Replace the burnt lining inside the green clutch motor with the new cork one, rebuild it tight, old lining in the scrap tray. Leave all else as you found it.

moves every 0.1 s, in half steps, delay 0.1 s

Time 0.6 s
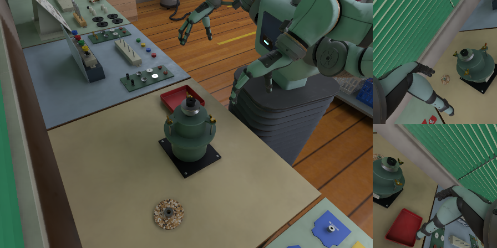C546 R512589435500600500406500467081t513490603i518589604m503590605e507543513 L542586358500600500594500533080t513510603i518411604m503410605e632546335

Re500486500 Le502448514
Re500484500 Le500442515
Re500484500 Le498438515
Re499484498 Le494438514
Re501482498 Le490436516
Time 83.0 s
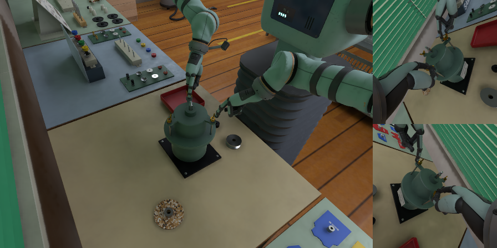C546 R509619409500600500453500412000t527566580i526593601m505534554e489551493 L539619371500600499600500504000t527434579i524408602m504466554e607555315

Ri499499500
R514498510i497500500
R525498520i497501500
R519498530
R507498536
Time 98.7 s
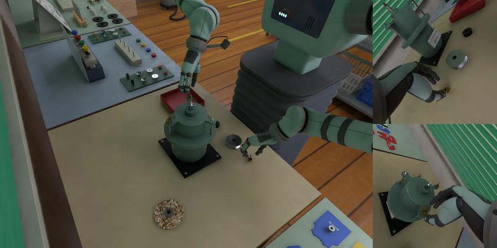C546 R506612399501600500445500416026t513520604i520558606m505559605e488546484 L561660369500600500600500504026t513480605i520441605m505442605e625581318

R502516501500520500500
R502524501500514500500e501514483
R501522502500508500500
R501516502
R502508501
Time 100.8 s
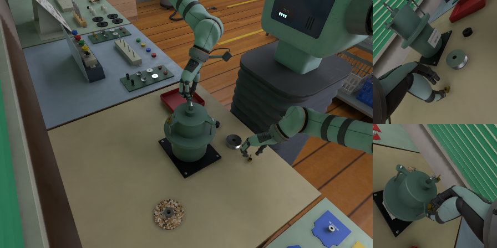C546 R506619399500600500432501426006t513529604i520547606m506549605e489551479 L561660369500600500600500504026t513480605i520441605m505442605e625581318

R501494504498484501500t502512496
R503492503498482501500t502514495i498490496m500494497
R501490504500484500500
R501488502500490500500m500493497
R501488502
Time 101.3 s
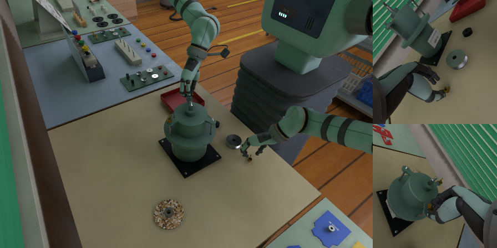C546 R506618399500600500443500418005t513530604i520547606m505548604e489550482 L561660369500600500600500504026t513480605i520441605m505442605e625581318

R501486502
R502484501
R502488501
R501494502
hold
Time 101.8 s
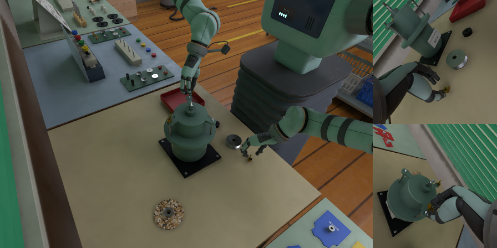C546 R506616399500600500443500418005t513529604i520547606m506548604e488548483 L561660369500600500600500504026t513480605i520441605m505442605e625581318

Rt502509497i499493498m499497499
R501494504 L501494502
R496486507 L501472502e494480494
R486480517500498500500t502510497i498493497m500496498 L499446502e492462486
R469494535 L492422502500502500500
R451516552500496500500 L484406503
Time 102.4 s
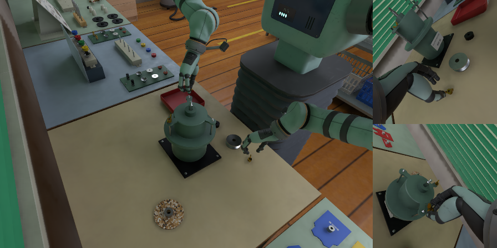C546 R504613401500600500444500417006t513529604i521547606m505548605e488546485 L561655369500600500600500504026t513480605i520441605m505442605e624576317

R440534564 L471400502
R437546567500496500500i498492497 L461402503498502499500
R436552565500496500500t502512496m500496498e511512557 L449410503e452434494
R439556562500496500500t502514495i498491497m500495498 L440416502500502500500e446436502
R441560562500496500500t503515495 L430424503e447444504
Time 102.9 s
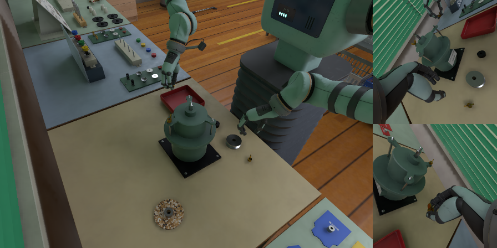C546 R488624417500600500447500415006t513529604i520547606m505548605e490549504 L552629369500600499600500502026t513480605i520441605m505442605e617560313

R443562561501496502500i497490496 L421434503e439454512
R445562559501496502500 L413444501500502500500
R447566558500496500500 L409454503
R447568554500496500500 L405462504
R451570551500496500500 L403470502
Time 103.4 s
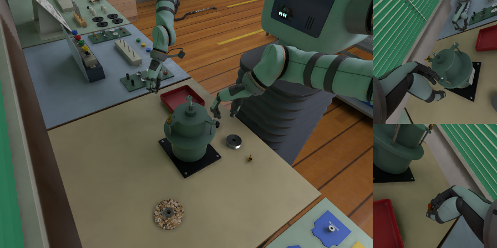C546 R472642433500600500450500413005t513530604i520547606m505548605e493554512 L529613370501600500600499500026t513480605i520441605m505442605e600547317

R456574547 L402482501501502502500
R464576540501496502500 L402490501
R478564525 L404498502499502502500
R493548511 L413506501
R501532502 L437514498
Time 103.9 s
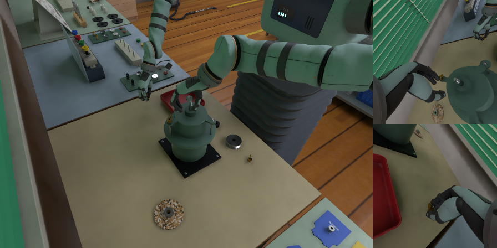C546 R460663445500600500454501411005t513530604i520547606m505548605e493564508 L501609371501600500600499499026t513480605i520441605m505442605e582547327

R504518499t501511496i499492497m500496498 L464516498
R504506499t500504499i500497499m500499499 L485510498
Rt500499500i500501500m500501500 L499504498
Ri499502500m500502500
Rt501499500i499503500m500502500
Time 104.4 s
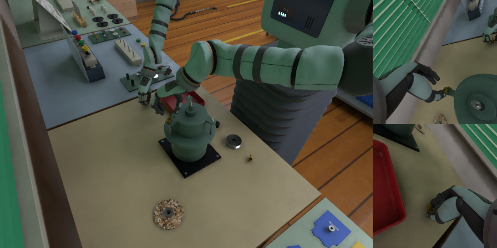C546 R460668445500600500453500412007t513528604i520547606m505548605e494568507 L490612371500600500600500499026t513480605i520441605m505442605e575550332

Rt501499499i500504500m500503500
Rt501495500i500509500m500506500
Rt501490500i500514500m500508500
Rt500489500i501514500
Rt500490500i501512500
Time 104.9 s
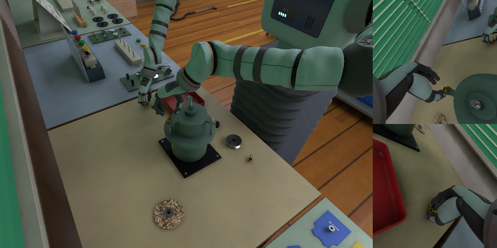C546 R460668445500600500453500412017t513524604i519553605m506554605e494568507 L490612371500600500600500499026t513480605i520441605m505442605e575551332

Rt499493500
R504496499t499499501i501503501m500501501
Rt500506500i500500501m500499500
Rt501514498i500495500m500496499
R504492499t501518496i499492499m500493498
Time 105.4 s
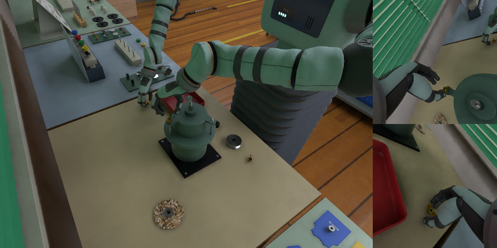C546 R460668445500600500453500412032t513516604i520563605m506558605e494568507 L490612371500600500600500499026t513480605i520441605m505442605e576550332

R504480499t501515496i499492498
R502468499t499494502i500499501m500504502
R504464499i501502501m500506502
R504466499
R504478501
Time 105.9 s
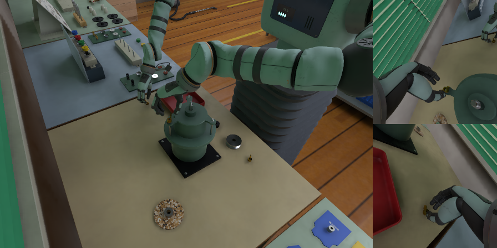C546 R460663445500600500453500412019t513525604i520558605m506556605e493564509 L490612371500600500600500499026t513480605i520441605m505442605e576550332

Rm500501500
hold
hold
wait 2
R503496497 L504496499
R505496496 L505496496
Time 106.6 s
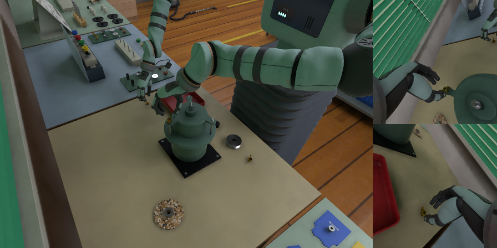C546 R460660445500600500453500412026t512520605i520559605m506558605e493562509 L490612371500600500600500499026t513480605i520441605m505442605e576550332

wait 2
R502496499
hold
L502498501500496500500
L504502499500488500500
L504510499501480502500
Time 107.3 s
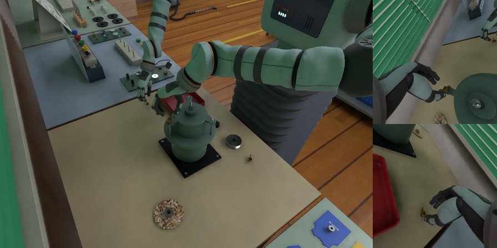C546 R460660445500600500453500412026t512520605i520559605m506558605e493562509 L491612370500600500600500500026t513480605i520441605m505442605e576550332

L502518501501476502500
L502524501500480500500e489510512
L504526499500490500500e490510509
L504520499e495512506
Le499508502
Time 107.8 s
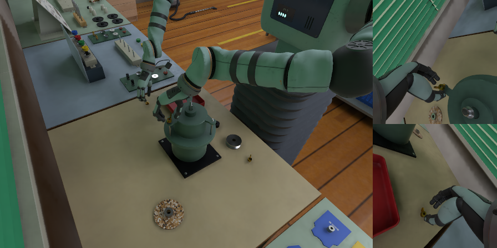C546 R460660445500600500453500412026t512520605i520559605m506558605e493562509 L491618370500600500599500517026t513480605i520441605m505442605e574553334

hold
hold
Lt500493500i500504500m500505500
hold
Lm500505500
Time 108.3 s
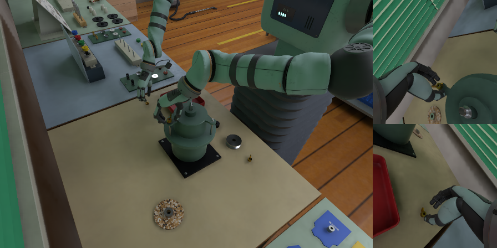C546 R460660445500600500453500412026t512520605i520559605m506558605e493562509 L491619370500600500599500517021t513477605i520443605m505444605e574554334

Lt500495500i500504500m500505500
Lt500495500i500504500m500505500
Lt500495500i500504500m500505500
Lt500498500i500504500m500505500
Lt500500499i500504500m500500499
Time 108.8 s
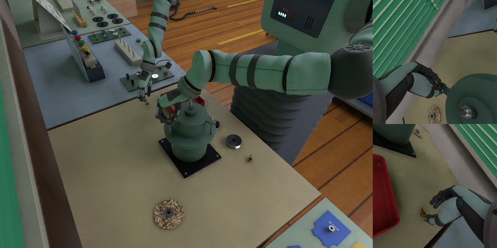C546 R460660445500600500453500412026t512520605i520559605m506558605e493562509 L491619370500600500599500517009t513471605i520449605m505450606e574554334

Li500504500
Li500505500m500499499
Lt500494499i500501500m500503500
Lt501488497i499503499m500506499
Li499502498
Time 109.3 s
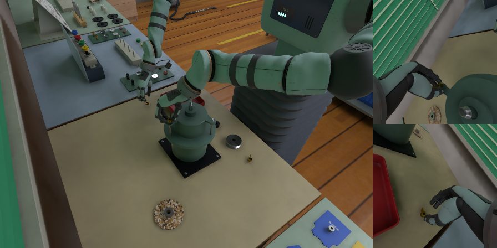C546 R460660445500600500453500412026t512520605i520559605m506558605e493562509 L491619370500600500599500516008t513471605i520452606m506450605e574554334

Lt501489497i499504498m499506498
L502496499500494500500t501489496i499505498m499506497
L502496499500488500500
L502494499500484500500t500489496
L502492499500482500500
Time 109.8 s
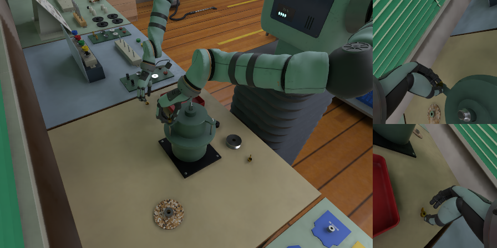C546 R460660445500600500453500412026t512520605i520559605m506558605e493562509 L491619370500600500597500522006t514470604i520452605m505451605e573554335

L504490499500486500500
L504488499
L504486501
L504484501
L502486499
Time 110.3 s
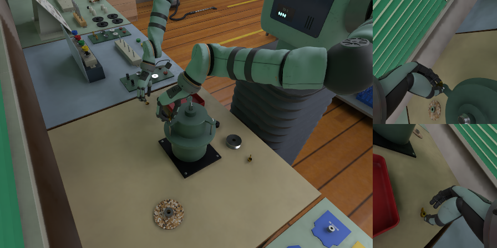C546 R460660444500600500453500412026t512520605i520559605m506558605e493562509 L491617370500600500595500530006t514470604i520452605m505451605e572552336

L502490499
hold
hold
hold
R513478488t500495500i500505500m500505500 L509484495
R523458472t500489500i500510500m500511500 L517472487500502500500
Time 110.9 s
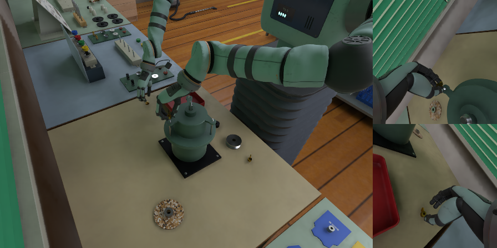C546 R460660445500600500453500412026t512520605i520559605m506558605e493562509 L491615370500600500595500530006t514470604i520452605m505451605e572551335

R535446456500502500500t500487500i500512500m500512500 L532484469500506500500
R543440443m500509500 L549510456500508500500
R550438437500502500500e493480485 L558536445500510500500
R551438434500502500500e491480478 L562554442500510500500
R551438432500502500500e491486469 L558566445500510500500
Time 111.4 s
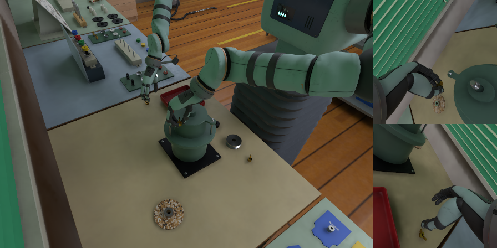C546 R469647432500600500452500412051t512508605i520571605m506571605e492557509 L500616361500600500597500524006t514470604i520452605m505451605e583551326

R549442435500502500500e490486466 L552574451500512500500t499489496m500506497
R549440435500504500500e489484457 L547578456500512500500
R551442434e489484451 L543584462500512500500
R549440435e491478449 L538586466500510500500
R549442435500502500500 L533592471500510500500
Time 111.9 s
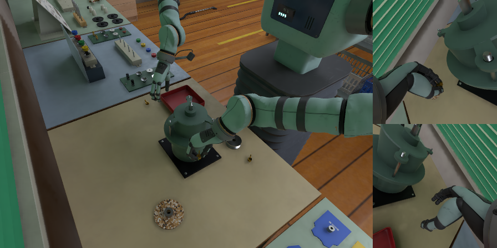C546 R483631413500600501449500414052t512507605i520571605m506572605e490553500 L513638348500600500599500513006t513470604i520452605m505451605e597562320

R551442432 L525592478500512500500
R551444432498502499500 L517590487500510500500i499505498
R551444434498504499500 L508572493500506500500t500488496i499506498m499508497
R549444435 L504552501501504502500t500486495i499507497m499508496
R548446437500502500500e510466428 L503532503t500485495m500509496
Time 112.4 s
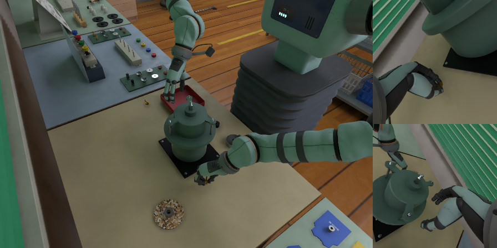C546 R496616395500600500447500415052t512507605i520571605m506572605e489547483 L519663342500600500600500504005t513470604i520452605m505451605e599576322

R545450442 L501518502t500489496i499505498m500506497
R535460456 Lt500496499i499501500m500502499
R523472472500502500500 Lt500501500i500499500m499499500
R513484488 Li500498500m500499500
Lt500502500i500498500m500498500
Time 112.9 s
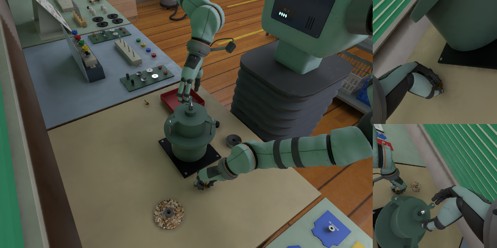C546 R506604380500600501446501416052t512507605i520571605m506572605e491540467 L519668342499600501600500503007t513471605i520452605m505450605e599580324

L501494502t500502500i500497500m500498500
L501492502t500506500i500494500m500494500
L502482501t500508500i500492500m500492500
L502470501m500494500e495474491
L503464503e495470489
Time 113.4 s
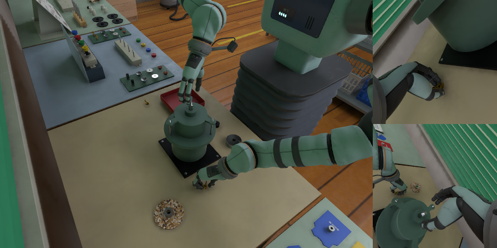C546 R507604380500600500446501416052t512507605i520571605m506572605e492539466 L519666342499600500600501504019t513476605i520445605m505445605e599579324

L501464504e497476490
L501478502e498486494
Le496494499
hold
hold
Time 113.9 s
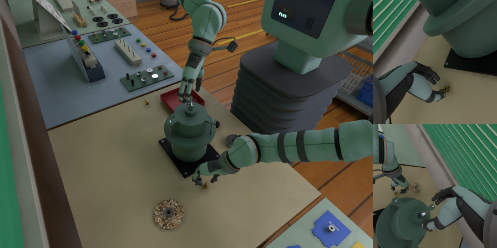C546 R507604380500600500446501416052t512507605i520571605m506572605e492540466 L519660342499600500600501504026t512480605i520442605m505442605e599574321

hold
hold
R499498504 L501496504
hold
L499498504
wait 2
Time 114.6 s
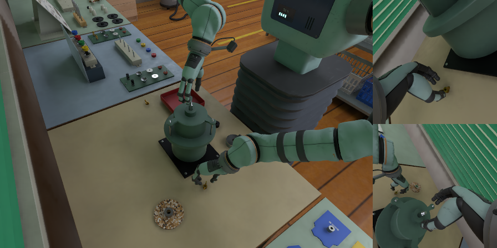C546 R506604380500600500446501416052t512507605i520571605m506572605e492540467 L519660343499600500600500504026t512480605i520442605m505442605e599574322

R503520503 L502496501
R503542503
R501556502
R499560502
R501546504
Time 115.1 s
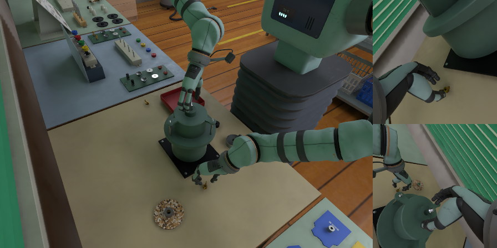C546 R506614380500600501446501416052t512507605i520571605m506572605e491546466 L519660342499600500600501504026t512480605i520442605m505442605e599574322

R501528504
R503512503
hold
hold
Rt500503500i500497500m500497500
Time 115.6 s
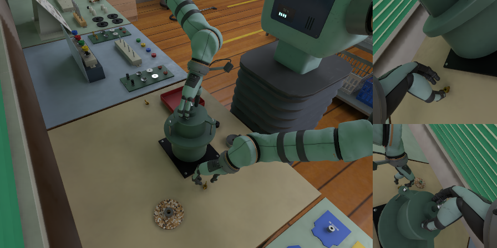C546 R507620381500600500446500416052t512507605i520571605m505572605e492551465 L519660343499600500600501504026t512480605i520442605m505442605e599574322

Rt500505500i500495500m500495500
Ri500495500
Rt500504500i500495500m500495500
Rt500504500i500495500m500495500
Rt500504500i500495500m500495500
R501498502t500504500i500495500m500495500
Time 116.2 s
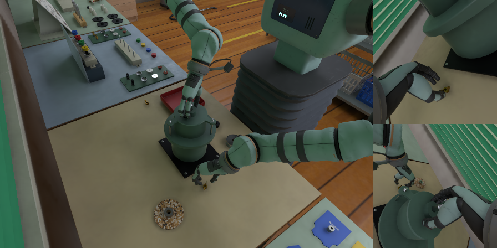C546 R507620380500600500446500416041t512512605i520565605m505567605e492551465 L519660342499600500600501504026t512480605i520442605m505442605e599574322

Rt500504500i500499500m500495500
Rt500505500m500495500
Rt500505500m500501500
Rt500505500m500501500
Rt500505499i499497499m500497499
